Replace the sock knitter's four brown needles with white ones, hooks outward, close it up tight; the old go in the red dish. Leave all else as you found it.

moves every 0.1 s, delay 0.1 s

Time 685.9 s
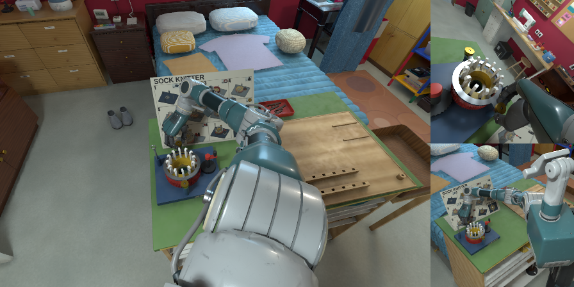C551 R465663385501600500421501439019t515528624i523562625m506563626r490540562l479539555e530598340 E430550

R501499499500554501500t502518495i499492498m500490496r500500497l500501498e542507477
R501499499500552501500e531515473
R500499499500550500500r499501498e516531466
R501499499500550500500i499492497l500501499e504537464
R501499499500551500500
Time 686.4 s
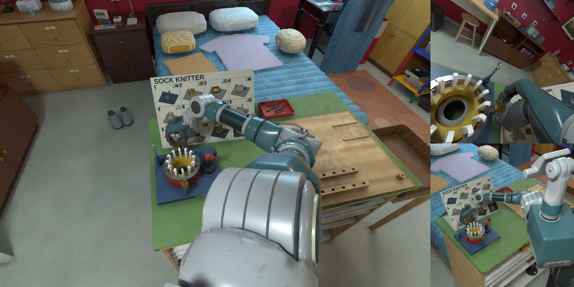C551 R464663385500600499406501534018t515530624i524562625m507564626r490541558l479540552e549609323 E430550

R501499500501548500500
R501499500501532500500t503516495m499489495r500501499l500501499
R501499500501514500500
Rt502511497i498494498m499492497r500501499
Rt501513496i498493498m500492497r500501499
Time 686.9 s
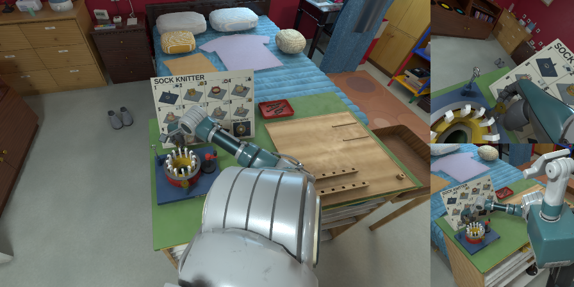C550 R464663385500600500438500578018t516529624i524562625m506563625r490542557l478541551e545618315 E430550

Rt501515496i498492498m500491497
Rt500508498i500496499m500495498
R501499499500499499500t500501500i501500500m499500500r500499500
R501499499500488499500t500499500i500501500m499501500
R501499499500468499500t500498500i500501500m500502500e513476521
R502499499500453500500t500498500i500502500m500502500
